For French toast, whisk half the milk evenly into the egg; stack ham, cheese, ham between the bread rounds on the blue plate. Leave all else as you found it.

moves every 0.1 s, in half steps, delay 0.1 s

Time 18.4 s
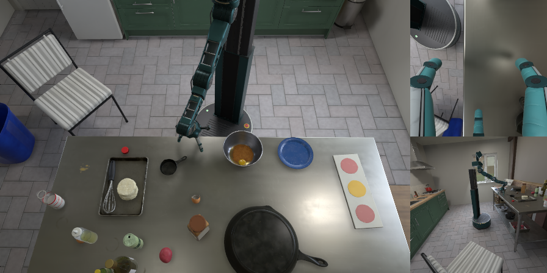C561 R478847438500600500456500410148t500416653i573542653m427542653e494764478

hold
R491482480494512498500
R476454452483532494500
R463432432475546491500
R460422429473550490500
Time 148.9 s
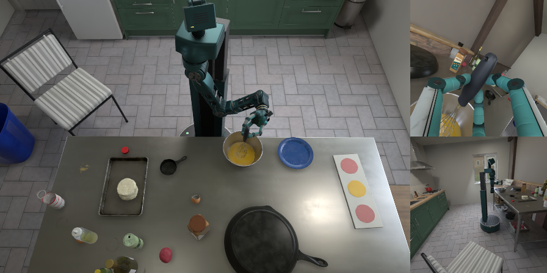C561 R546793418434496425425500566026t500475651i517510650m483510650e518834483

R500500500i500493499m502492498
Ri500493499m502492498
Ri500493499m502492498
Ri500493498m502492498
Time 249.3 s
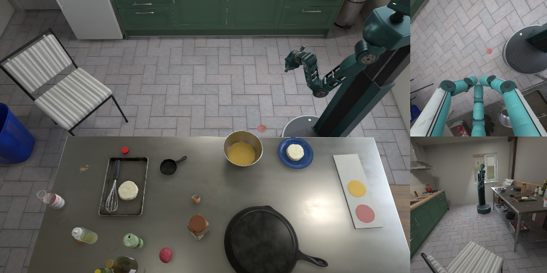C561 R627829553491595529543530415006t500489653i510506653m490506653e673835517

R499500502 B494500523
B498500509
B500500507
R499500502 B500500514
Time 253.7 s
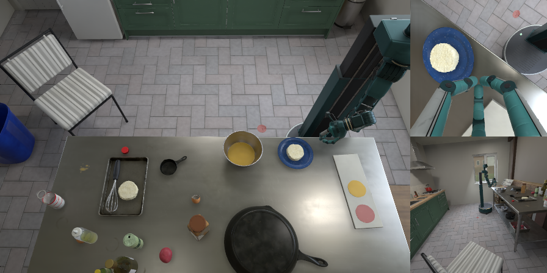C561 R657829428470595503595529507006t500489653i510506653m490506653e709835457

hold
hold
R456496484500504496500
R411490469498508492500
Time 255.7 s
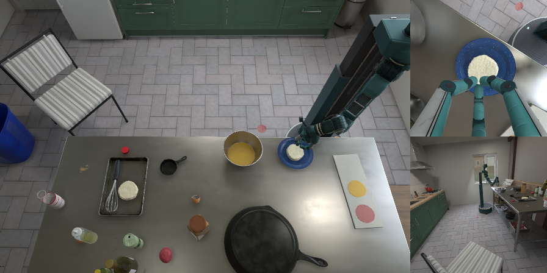C561 R623826418481598501598519499006t500489653i510506653m490506653e684821447

B469500500
R500496507 B481500499
B494500497
B501500493
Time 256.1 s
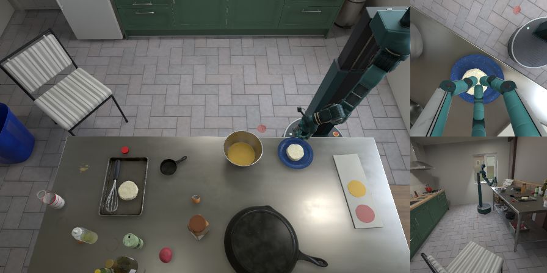C561 R623824432481598500598519498006t500489653i510506653m490506653e684821459

B501500486
B501500478
B500500471
R499498509 B500500465
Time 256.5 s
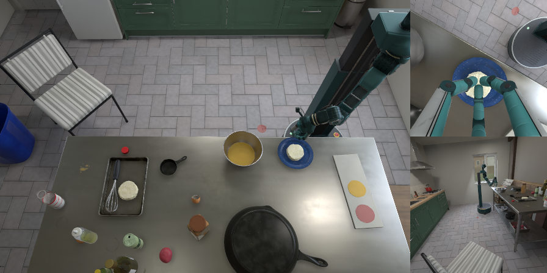C561 R619825434481598502598519494006t500489653i510506653m490506653e682821460

R500500500500502500500 B499500459
B500500454
R499500497 B500500448
R498500503 B500500442
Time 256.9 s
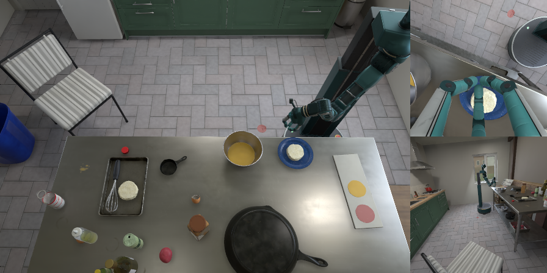C561 R610825447481598504596519481006t500489653i510506653m490506653e676821465

B500500437
B500500432
B500500428
B500500424
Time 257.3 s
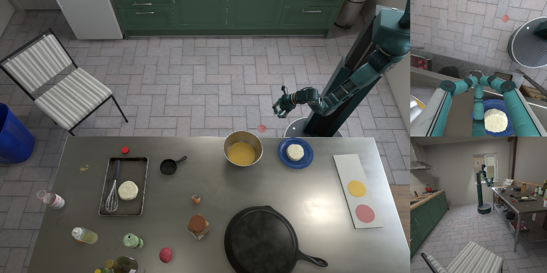C561 R599825470482598507591519464006t500489653i510506653m490506653e668821474

B500500421
B500500418
B500500415
B500500413
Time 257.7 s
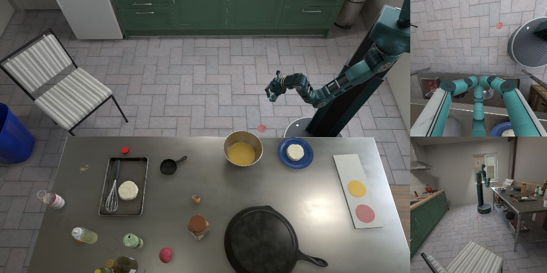C561 R592825499485598511581519444006t500489653i510506653m490506653e660821488

B500500411
B500500410
B500500409
B500500410
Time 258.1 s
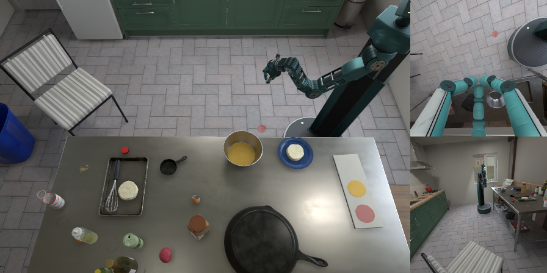C561 R592825533488598515564519426006t500489653i510506653m490506653e655821505

R502500501 B500500410
B500500411
B500500413
B500500415
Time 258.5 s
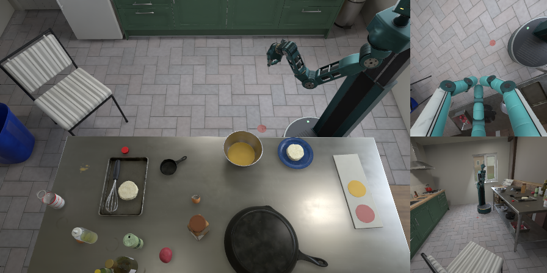C561 R601825566492598517543519412006t500489653i510506653m490506653e655821523

B500500418
B500500421
B500500425
B500500428
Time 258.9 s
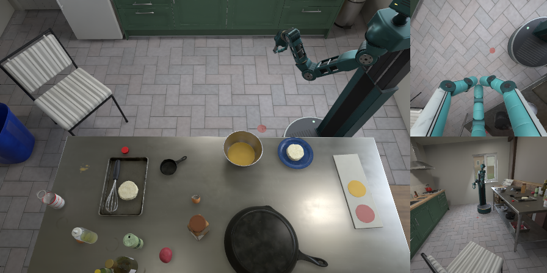C561 R616825593496598519521519404006t500489653i510506653m490506653e658821539

B500500432
R498500499 B500500438
B500500443
B500500448
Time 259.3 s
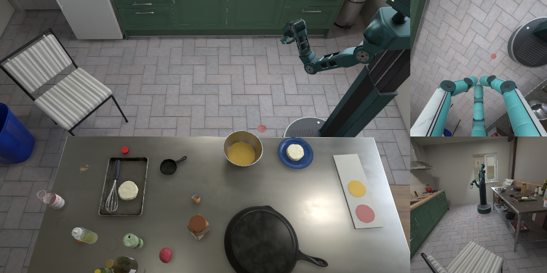C561 R633825612500598519503519402006t500489653i510506653m490506653e664821552

B500500454
B500500460
B500500466
R498498499 B500500472
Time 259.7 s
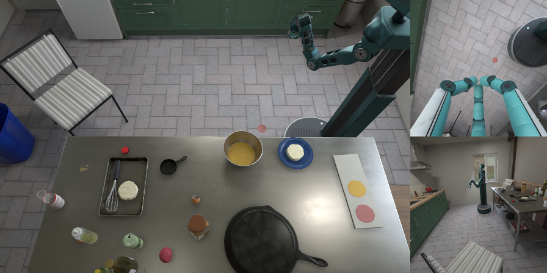C561 R646825623502598519490519402006t500489653i510506653m490506653e670821560

B500500479
B500500486
R499500497
hold
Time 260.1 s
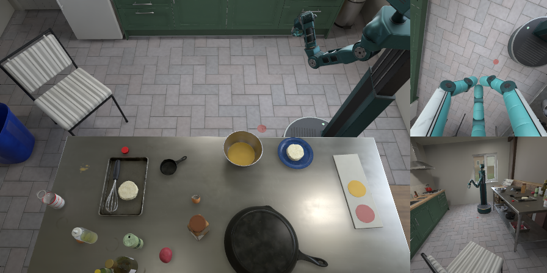C561 R652825627503598519485519403006t500489653i510506653m490506653e673821563

hold
hold
hold
hold
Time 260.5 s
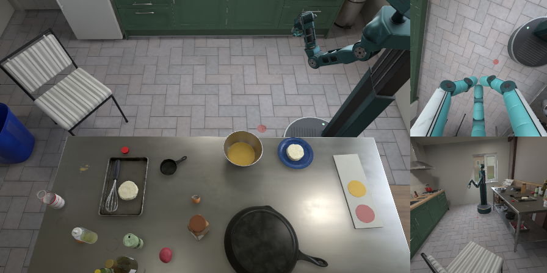C561 R652825627503598519485519403006t500489653i510506653m490506653e673821563

R500504500
R500510500e500510500
R500518500e499518502
R500524500e499526502
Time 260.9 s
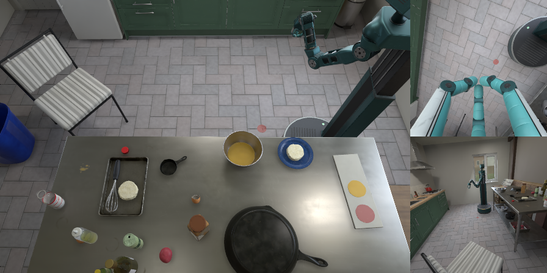C561 R652826627503598519485519403006t500489653i510506653m490506653e673822563

R500528500e499530502
R500536500e500536500
R500542500e501542498
R500548500e502546497
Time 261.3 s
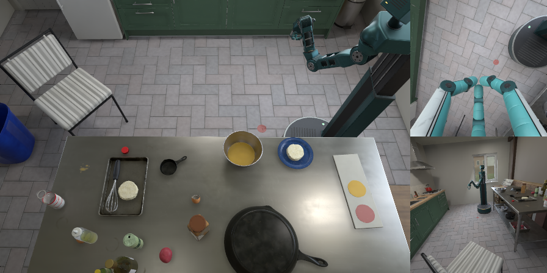C561 R652833627503598519485519403006t500489653i510506653m490506653e673828563

R500554500e503548495
R500550500e502546497
R500544500e501544498
R500540500e500542500
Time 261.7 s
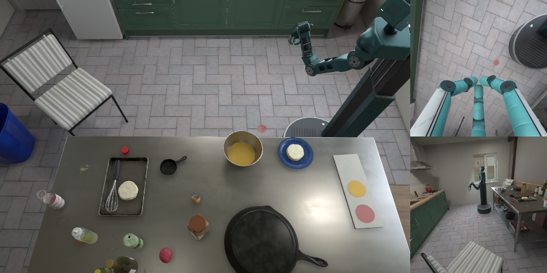C561 R652844627504598519485519403006t500489653i510506653m490506653e673837562

R500542500e500542500
R500540500e499542502
R500544500e500544500
R500542500e500544500
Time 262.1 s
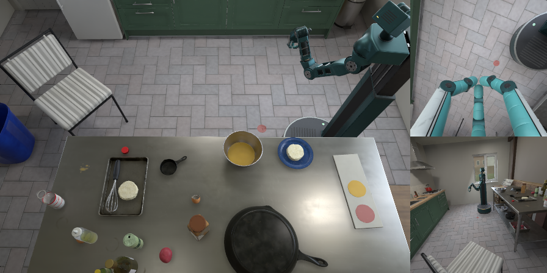C561 R652852627503598519485519403006t500489653i510506653m490506653e673846562

R500544500e500544500
R500540500e499544502
R500544500e500546500
R500546500e501546498
